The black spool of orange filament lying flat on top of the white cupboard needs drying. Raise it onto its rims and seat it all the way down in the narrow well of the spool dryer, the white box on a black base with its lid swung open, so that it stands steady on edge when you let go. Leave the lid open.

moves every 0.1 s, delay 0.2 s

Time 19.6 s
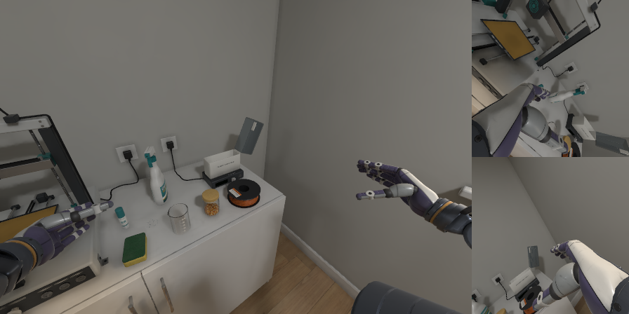C528 R584563347419524553545468583096t515488623i521606624m504606625r487607622l472604602e593620246 L416569327548515586582457462096t515512623i521394624m504394625r487393622l472396602e390611224

hold
B500496504
B500485516
B500470532
B499456547
B497445557
B495440563
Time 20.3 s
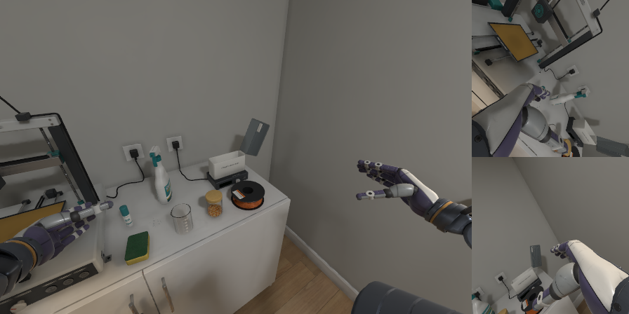C528 R584563347419524554545468583096t515488623i521606624m504606625r487607622l472604602e594620246 L416569327548515586582457462096t515512623i521394624m504394625r487393622l472396602e391611225

B493438565
B490443561
B489450554
B490462542
B492476527
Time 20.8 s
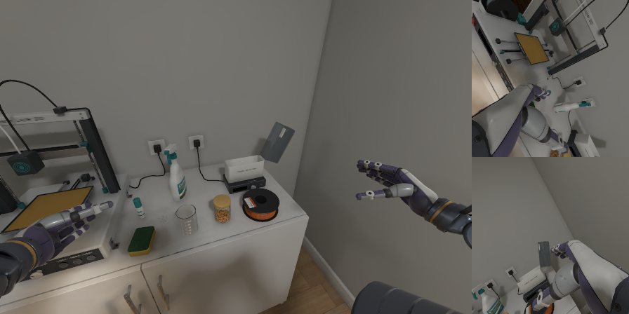C528 R584563347419523553545468583096t515488623i521606624m504606625r487607622l472604602e593620246 L416569327548515586582457462096t515512623i521394624m504394625r487393622l472396602e389611224

B496490512
hold
hold
hold
hold
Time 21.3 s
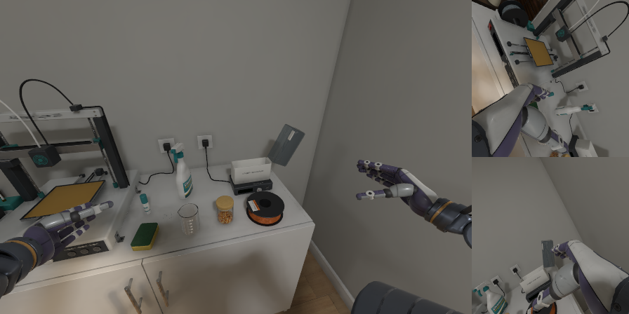C528 R584563347419524553545468583096t515488623i521606624m504606625r487607622l472604602e594620246 L416569327548515586582457462096t515512623i521394624m504394625r487393622l472396602e390611225

hold
hold
hold
R493505505502500497500t500505501i500495501m500494500r500494500l500496502
R486511512504501494500t500512501i500488501m500488500r500488500l500491505
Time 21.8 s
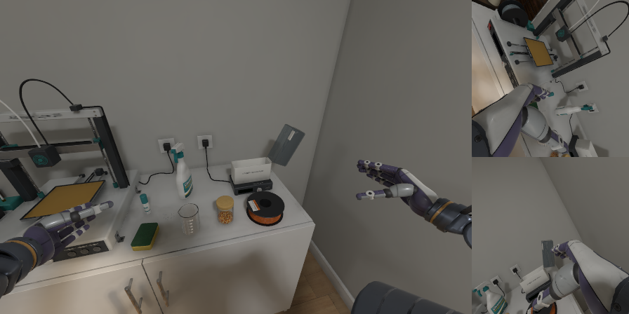C528 R584563346419524553545468583096t515488623i521606624m504606625r487607622l472604602e594620246 L416569327548515586582457462096t515512623i521394624m504394625r487393622l472396602e390611224

R474520521506501489500t500508501i500488501m500488500r500488500
R465526527508502484500t500506500i500496500m500495500r500495500l501494503
R458530531509502479500t500501500r500497500
R456531533510503476500t500509501i500497500m500498500r500498500
R455531534509504474500t500503500i500497500m500497500
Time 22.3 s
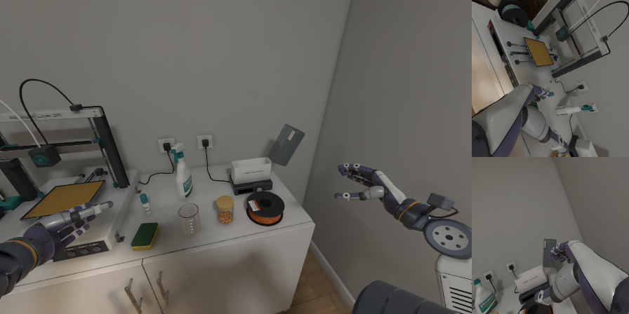C528 R574571355424532557540454579081t515499624i521594626m504594625r488595622l472595607e589623248 L416569327548515586582457462096t515512623i521394624m504394625r487393622l472396602e390611224

R455530534508504473500t500509501i500496501
R453529535507504473500t500498500i500501500m500499500
R452528535507505474500i500501500
R452527535506505474500t500496499i500501499e466517531
R453527535506505473500e463515532
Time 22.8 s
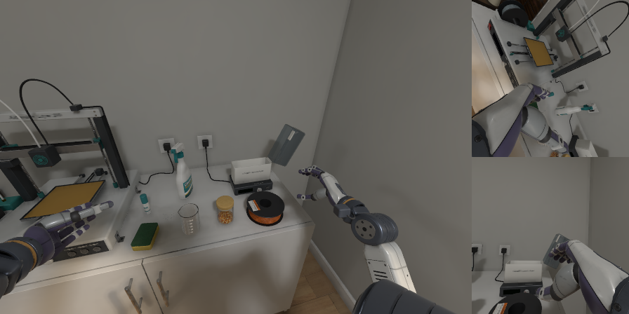C528 R553586372446551566519431569072t515504625i521592626m504592625r488593622l473594607e582629257 L416569327548515586582457462096t515512623i521394624m504394625r487393622l472396602e390611225

R456526534505504473500e466511530
R460526531505503474500e470508525
R470526527504502480500e477505517
R479527523503501486500e484503510
R489524517502501493500e491502504
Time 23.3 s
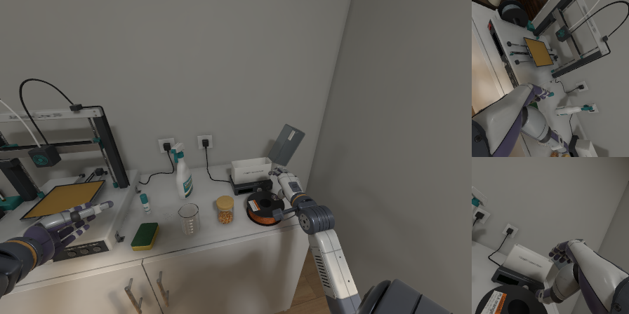C528 R533599388475562574492422562075t515502624i521592625m504592625r488593622l473594607e566635271 L416569327548515586582457462096t515512623i521394624m504394625r487393622l472396602e390611224

R494519512
R498511506
R500504502500500500500
R500501500
hold
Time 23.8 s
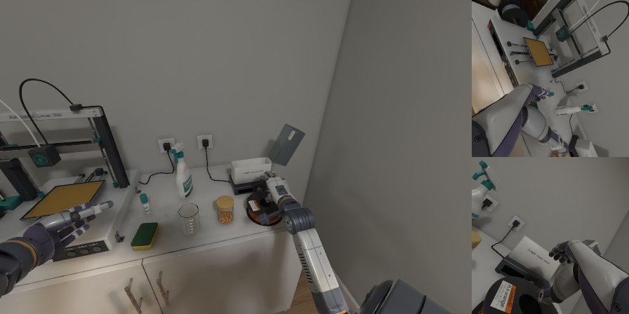C528 R529608395481562576485422561075t515502624i521592625m504592625r488593622l473594607e562636274 L416569327548515586582457462096t515512623i521394624m504394625r487393622l472396602e390611224

hold
R500507503
R499514506
R498523509
R498525509
R499522505
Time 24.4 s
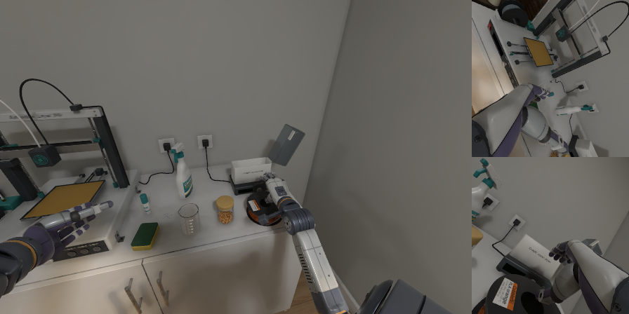C528 R529611396481562576485422561075t515502624i521592625m504592625r488593622l473594607e561636274 L416569327548515586582457462096t515512623i521394624m504394625r487393622l472396602e390611225

R501516498
R504509486
R507506474
R509502466t500497500
R509500464t500497500
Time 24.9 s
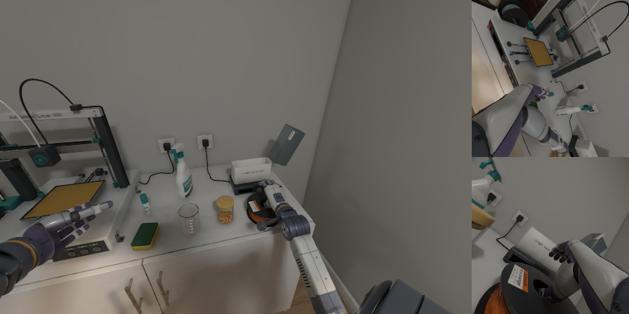C528 R529619396481563576485422561073t515504625i521592625m504592625r488593622l473594607e562637271 L416569327548515586582457462096t515512623i521394624m504394625r487393622l472396602e390611224

R508500468t500497500
R506499475t500497499
R504492485501500501500
R503484490503500501500
R503478487506500502500t501500500
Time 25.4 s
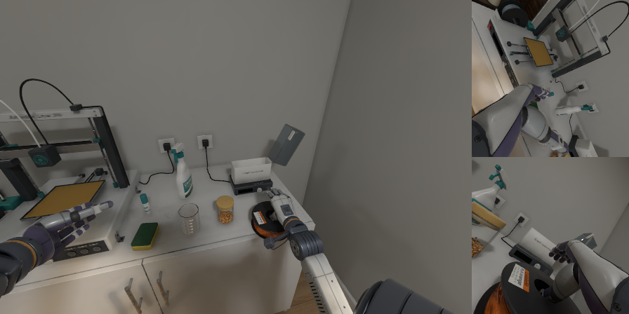C528 R532619381482562576485422561076t515501624i521592625m504592625r488593622l473594607e566635254 L416569327548515586582457462096t515512623i521394624m504394625r487393622l472396602e390611225

R506478477509500502500t500501500
R510484462512500503500
R513492449515500503500
R514500442517499504500t500501500
R514505442518499504500
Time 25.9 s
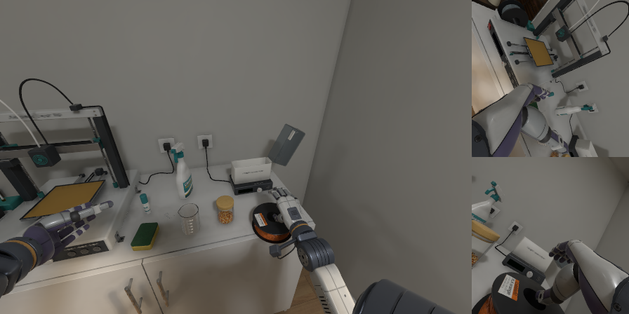C528 R535610370480551583488414550076t515501624i521592625m504592625r488593622l473594607e569631239 L416569327548515586582457462096t515512623i521394624m504394625r487393622l472396602e390611224

R512518453518500505500
R509533466519500505500
R505546480520500505500
R500550490520499505500e501510518
R496544499517499505500e503515530
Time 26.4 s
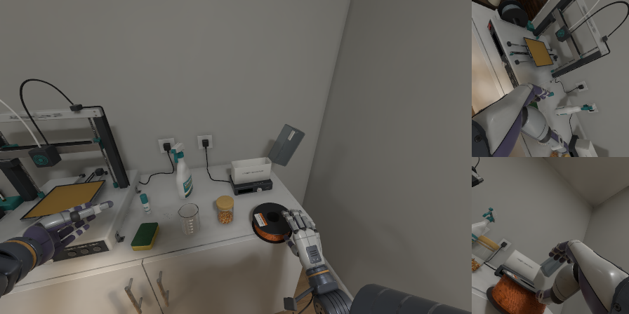C528 R541616348477523595495403522075t515502624i521592625m504592625r488593622l473594607e574620220 L416569327548515586582457462096t515512623i521394624m504394625r487393622l472396602e390611225

R494534505513499504500e506515534
R496519506508500502500e504510524
hold
hold
hold
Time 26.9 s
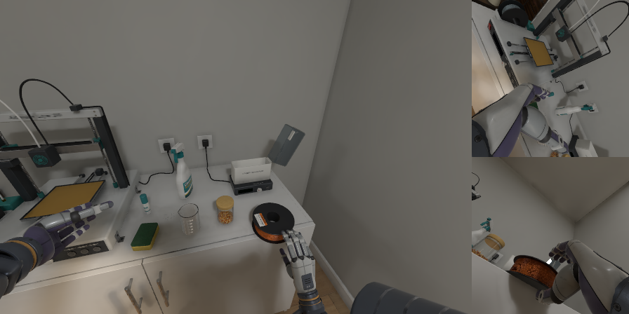C528 R540631348476500597500400500075t515502624i521592625m504592625r488593622l473594607e575626231 L416569327548515586582457462096t515512623i521394624m504394625r487393622l472396602e390611224

hold
R498501505t500507500i500494500m500495500r500495500l500496502
R497500510e505502510
R495500514t500507500i500494500m500495500r500495500e509503517
R495500516t500506500i500494500m500495500r500495500l500494501e512502520
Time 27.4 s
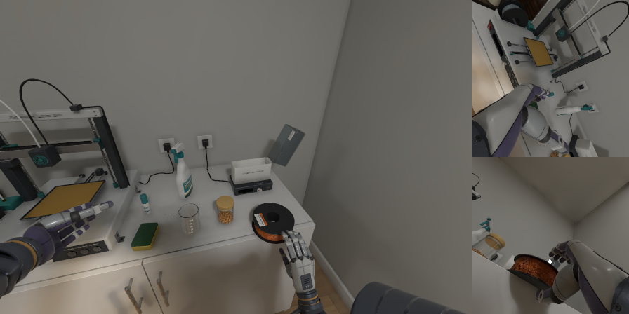C528 R539632349476500597500400500069t515505624i521589625m504589625r488590622l473592608e575626232 L416569327548515586582457462096t515512623i521394624m504394625r487393622l472396602e390611224

R495500516499500500500t500506500i500494500m500495500r500495500e509502518
R496499514i500495500m500495500r500495500l500495500e506502515
R497499508t500504500i500495500m500495500r500495500l500497500e503501509
Rt500504500i500495500m500495500r500495500l500497500
Rt500504500i500500501m500495500r500495500l500496500
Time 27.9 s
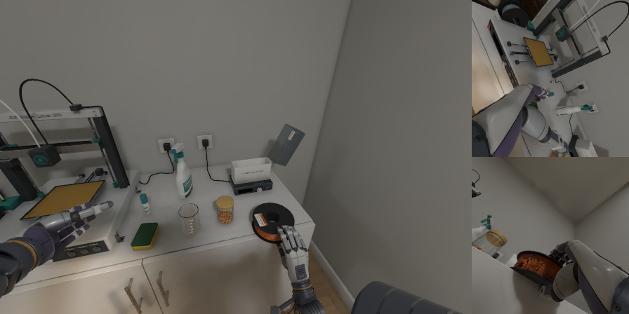C528 R537631356476500597500400501052t515514624i521580625m504582625r488582622l473584609e579627240 L416569327548515586582457462096t515512623i521394624m504394625r487393622l472396602e390611224

R500501500t500503500i500501500m500499500r500495500
Rt500504500i500496500m500498500r500499500l500494500
Rt501516498i500490499m500495499r500498499
Rt502527494i500484498m500491498r500496499l500499500
Rt502530492i500484497m500491498r500495499
Rt502531491i499482496m500489497l500499500
Rl500499500
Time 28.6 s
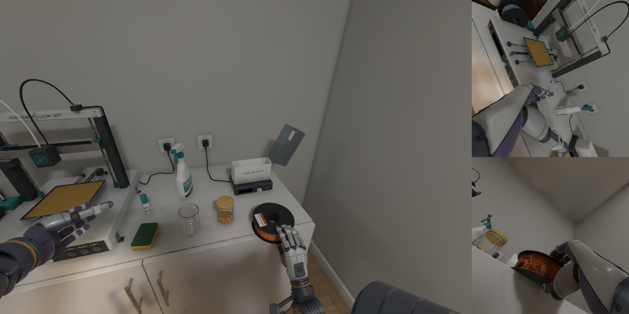C528 R537631356476501597500400501044t515519624i521578625m504578625r487578621l473578609e579627240 L416569327548515586582457462096t515512623i521394624m504394625r487393622l472396602e390611224

hold
R500501500500500500500
hold
R500495502498500500500
R499486504495500499500
R499471509491500498500e510492493
R497456514487500497500e512491493
R495445518485500496500
R493441520484500496500
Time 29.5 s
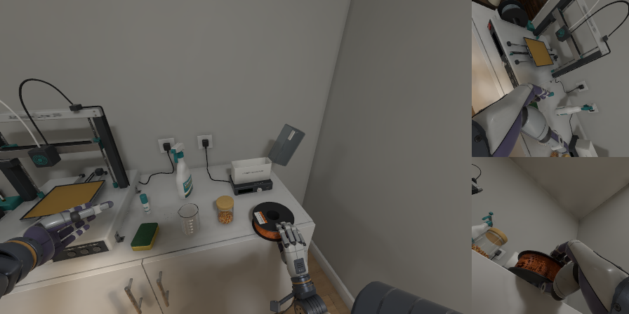C528 R536628357476508597498400507044t516518624i520577625m504577625r487577621l473578609e581626238 L416569327548515586582457462096t515512623i521394624m504394625r487393622l472396602e390611224

R492440523484500496500
R491442526484499496500e430535527
R491445530484499496500e430534552
R491447534484500495500e446524578
R491449536484501495500e476509595
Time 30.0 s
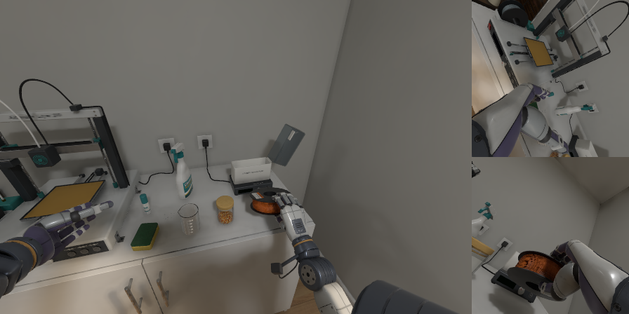C528 R533602369477539589490408538044t516517624i520576625m504577625r487577621l473578609e560636246 L416569327548515586582457462096t515512623i521394624m504394625r487393622l472396602e390611224

R491450539483501496500e500495606
R491451541483501496500e507479611
R490454544482501496500e502466608
R488458545482501495500e496455599
R487460547482501495500
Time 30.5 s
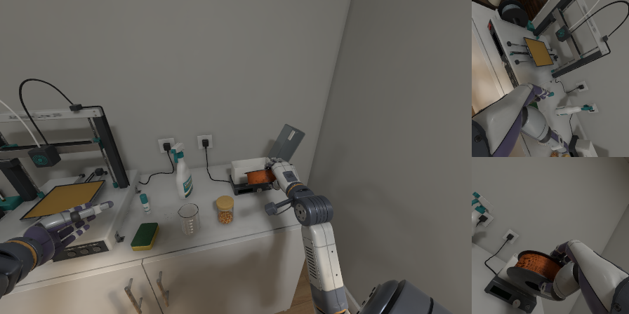C528 R529583385480563575484422561044t516517624i520576625m504577625r487577621l473578609e556635285 L416569327548515586582457462096t515512623i521394624m504394625r487393622l472396602e390611224

R487463547482500495500t500532491i500484497m501491498l500499500
R487467547481500495500
R487472546481500495500
R487477545481499495500
R487482544481499495500
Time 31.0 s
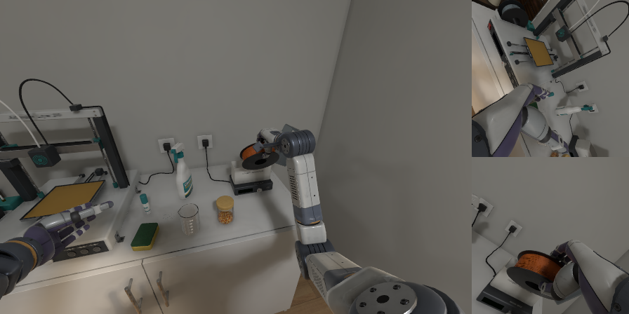C528 R523566409488587548479451584044t515518624i521577625m504577625r487577621l473577609e552603331 L416569327548515586582457462096t515512623i521394624m504394625r487393622l472396602e390611224

R488489542481499495500
R488496539482500495500
R488501535483499495500
R489503530484499496500
R491503522487499497500
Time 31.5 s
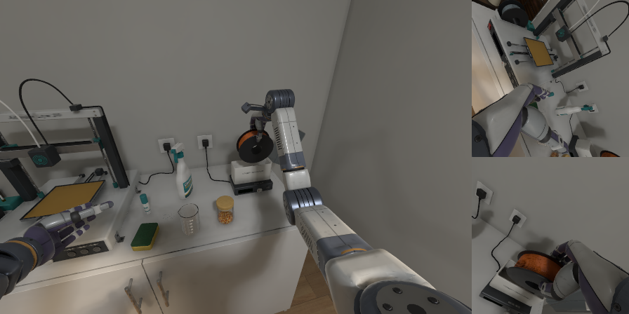C528 R519561426495598519476480595044t515518624i521577625m504577625r487577621l473577609e545580343 L416569327548515586582457462096t515512623i521394624m504394625r487393622l472396602e390611224

R493502514492500497500
R495500506497499498500
hold
R498498500
hold
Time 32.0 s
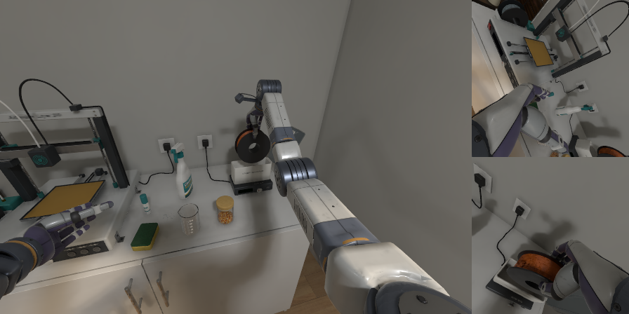C528 R517563435500600499476501597044t515518624i521577625m504577625r487577621l473577609e538561347 L416569327548515586582457462096t515512623i521394624m504394625r487393622l472396602e390611224

hold
hold
hold
R499497498
R499496498
hold
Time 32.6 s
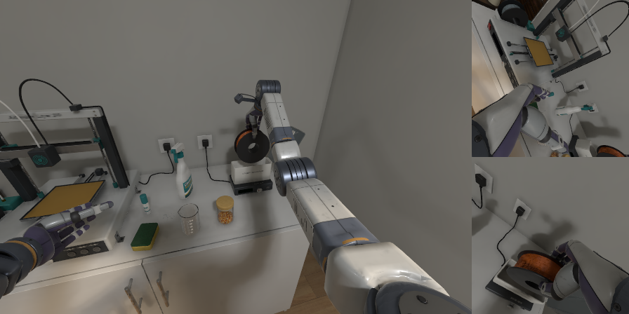C528 R517563436500600500475500597044t515518624i521577625m504577625r487577621l473577609e537561347 L416569327548515586582457462096t515512623i521394624m504394625r487393622l472396602e390611224

hold
hold
R501500499
R501504498
R501509498500501500500
R501513499
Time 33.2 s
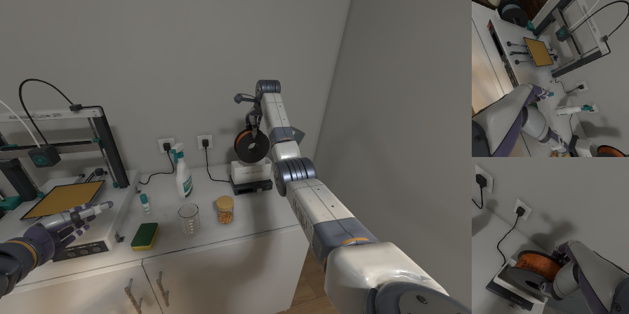C528 R516564435500600500475500597044t515518624i521577625m504577625r487577621l473577609e538562347 L416569327548515586582457462096t515512623i521394624m504394625r487393622l472396602e390611224

R501519499
R501524499
R500528499
R500529499
R500529499
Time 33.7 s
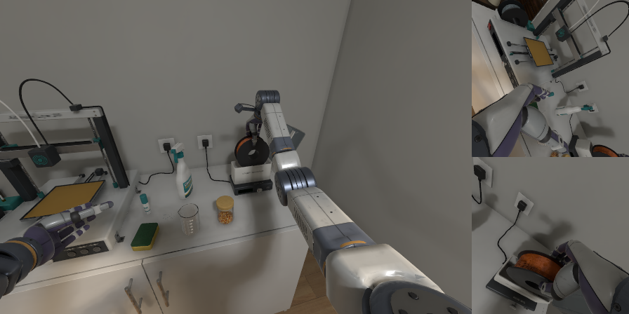C528 R517573435500600500476500597044t515518624i521577625m504577625r487577621l473577609e539569346 L416569327548515586582457462096t515512623i521394624m504394625r487393622l472396602e390611224

R500527499
R500521499
R499514499
R499507499
R500504499
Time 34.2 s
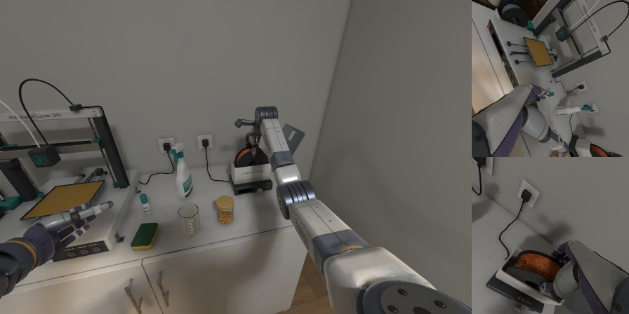C528 R517587435500600500476500597044t515518624i521577625m504577625r487577621l473577609e541579343 L416569327548515586582457462096t515512623i521394624m504394625r487393622l472396602e390611224

R500501499
hold
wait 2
R500502499t499517497i500492499m500495499r500498500
R500503499t500499500i500499500m500499500r500499500
Rt500498500i500502500m500502500r500502500l500502500
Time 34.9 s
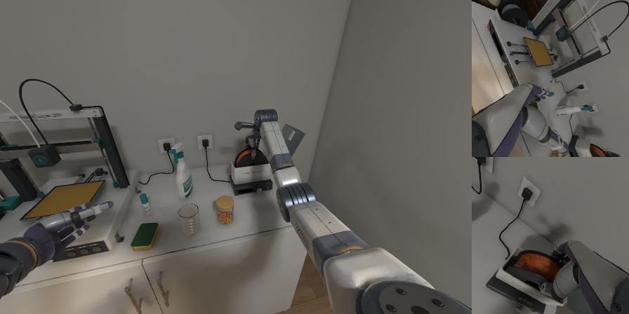C528 R517588435500600500476500597044t515518624i521577625m504577625r487577621l473577609e541580343 L416569327548515586582457462096t515512623i521394624m504394625r487393622l472396602e390611224

R500503500499500500500t500496500i500504500m500504500r500504500l500503500
Rt500490500i500510500m500511500r500511500l500510500
R500499500t500480500i500520500m500520500r500517500l500518497
R500491499t500484500i500518499m500517499r500515500
R501483499i500508499m500508499
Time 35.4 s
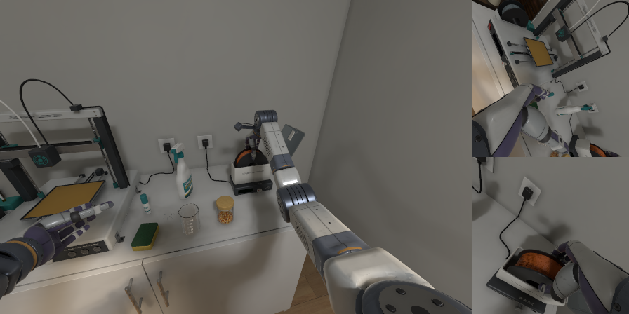C528 R517589435500600499476501597055t515512624i521583626m504583626r487583622l473582610e541581343 L416569327548515586582457462096t515512623i521394624m504394625r487393622l472396602e390611224

R501474498501500500500l500503499
R502468495503500501500i500498500m500498500
R503468487508500502500
R506472479512500503500t500501500
R508478471515500504500
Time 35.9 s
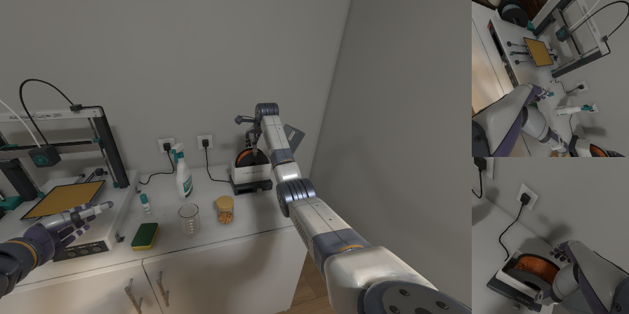C528 R517579434499600502476498597086t515496624i521597625m504597625r487597622l473597606e541578344 L416569327548515586582457462096t515512623i521394624m504394625r487393622l472396602e390611224

R509481467517500505500
R509484464518500505500
R509485464519500505500
R509485465518500505500
R509486467517500505500
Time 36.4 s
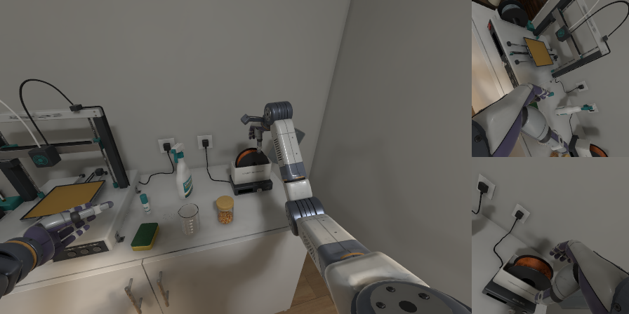C528 R520568421493596529477470593085t515497624i521597625m504597625r487597622l473597606e550595337 L416569327548515586582457462096t515512623i521394624m504394625r487393622l472396602e390611224

R507489473514500504500
R505492481510500502500
R503496490505500501500
hold
hold
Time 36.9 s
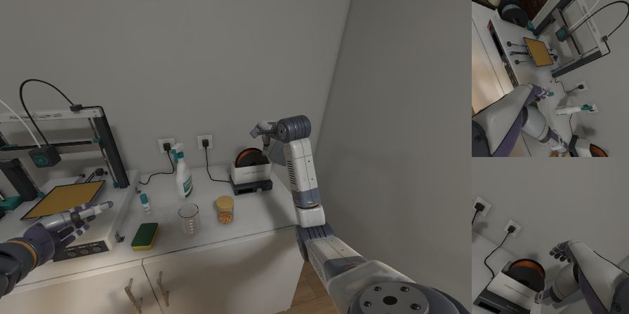C528 R523562409488585551480448583085t515497624i521597625m504597625r487597622l473597606e555605329 L416569327548515586582457462096t515512623i521394624m504394625r487393622l472396602e390611224

hold
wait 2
R500500501
hold
R500501501
hold
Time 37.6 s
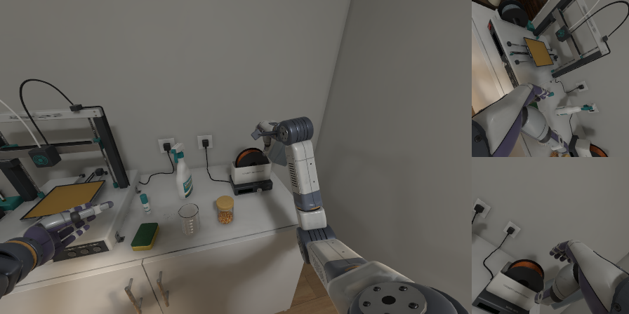C528 R524562408487585551480448583085t515497624i521597625m504597625r487597622l473597606e555605329 L416569327548515586582457462096t515512623i521394624m504394625r487393622l472396602e390611224

hold
hold
hold
hold
hold
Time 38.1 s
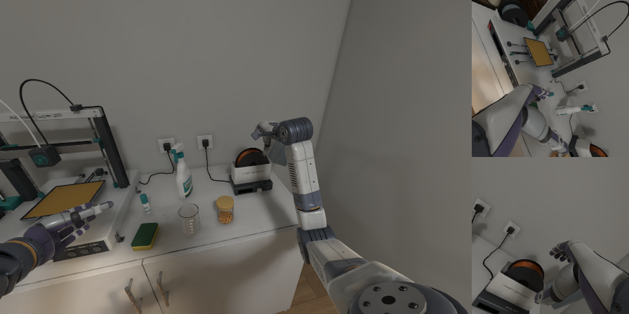C528 R524562408487585551480448583085t515497624i521597625m504597625r487597622l473597606e555605329 L416569327548515586582457462096t515512623i521394624m504394625r487393622l472396602e390611224

hold
hold
hold
hold
hold
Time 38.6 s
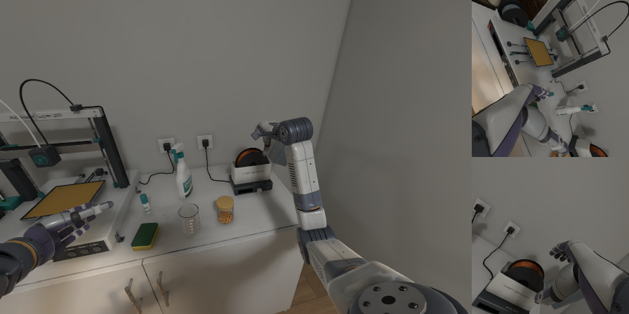C528 R524562408487585551480448583085t515497624i521597625m504597625r487597622l473597606e555606329 L416569327548515586582457462096t515512623i521394624m504394625r487393622l472396602e390611224

done
